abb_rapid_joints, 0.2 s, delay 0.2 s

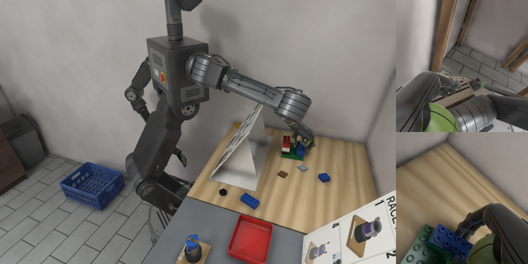R joints 66 63 -98 107 33 -74 111, 448 -368 813, -2 4 -100, 66 -75 -4, 25, tips 15 26 124, 24 66 126, 7 67 125, -10 43 56, -22 42 51. L joints -37 25 -28 68 130 -33 -81, -9 111 556, -35 -70 -63, -94 27 21, 96, tips 15 12 123, 21 -106 124, 4 -106 125, -12 -107 122, -28 -104 102. Torso joints 449. Base. Camera -365 -948 1464, 37 76 -53, 89 -46 -4
T_ROB_R: MoveAbsJ [66.1,63.4,-98.4,107.4,33.2,-73.9,111.1], vmax, fine, tool0;
T_ROB_R: g_MoveTo 25.5;
T_ROB_R: Set_thumb [14.9,26.3,124.4];
T_ROB_R: Set_index [23.5,66.5,125.9];
T_ROB_R: Set_middle [7.2,67.1,125.2];
T_ROB_R: Set_ring [-10.0,42.8,55.8];
T_ROB_R: Set_little [-21.9,42.0,50.9];
T_ROB_L: MoveAbsJ [-37.4,25.1,-28.0,68.4,130.1,-32.5,-80.8], vmax, fine, tool0;
T_ROB_L: g_MoveTo 96.0;
T_ROB_L: Set_thumb [15.2,12.0,123.1];
T_ROB_L: Set_index [21.1,-105.7,124.2];
T_ROB_L: Set_middle [4.0,-106.3,125.3];
T_ROB_L: Set_ring [-12.5,-106.8,121.6];
T_ROB_L: Set_little [-28.0,-104.4,102.2];
Set_torso [448.7];
Set_base [0.0,0.0,0.0];

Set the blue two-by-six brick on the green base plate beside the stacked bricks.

T_ROB_R: MoveAbsJ [65.7,63.1,-98.5,107.0,32.8,-73.6,111.4], vmax, fine, tool0;
T_ROB_R: g_MoveTo 10.6;
T_ROB_R: Set_thumb [19.9,58.3,111.4];
T_ROB_R: Set_index [21.0,47.5,119.7];
T_ROB_R: Set_middle [6.0,51.1,118.2];
T_ROB_R: Set_ring [-10.1,43.1,55.6];
T_ROB_R: Set_little [-21.4,41.6,50.9];
T_ROB_L: Set_thumb [15.0,11.9,123.1];
T_ROB_L: Set_index [21.1,-105.6,124.2];
T_ROB_L: Set_middle [3.9,-106.2,125.3];
T_ROB_L: Set_ring [-12.6,-106.9,121.5];
T_ROB_L: Set_little [-28.1,-104.4,102.2];
Set_base [-0.1,0.0,0.0];
